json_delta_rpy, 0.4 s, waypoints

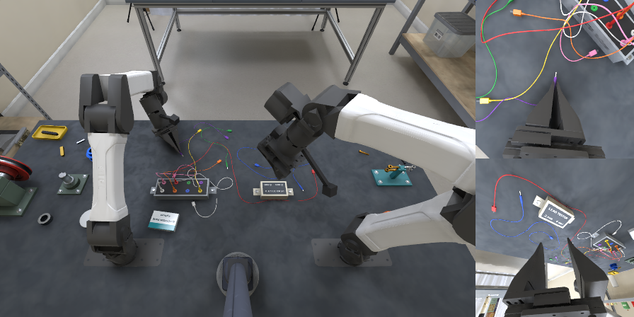R 235 -126 124, 23 23 -94, -70 71 0, 45. L 392 206 15, -42 -35 -84, -62 79 -2, 4. Head 0 54. Camera -87 0 635, 58 0 -81, 0 -100 0

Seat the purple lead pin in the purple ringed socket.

{"right": {"position": {"x": -0.2, "y": -0.1, "z": -0.2}, "rotation": {"roll": 0.0, "pitch": 0.0, "yaw": 0.1}, "grip": 0.59}, "left": {"position": {"x": -12.6, "y": -9.0, "z": 44.1}, "rotation": {"roll": -9.8, "pitch": -14.1, "yaw": -13.3}, "grip": 0.00}, "head": {"pan": 0.1, "tilt": 0.0}}
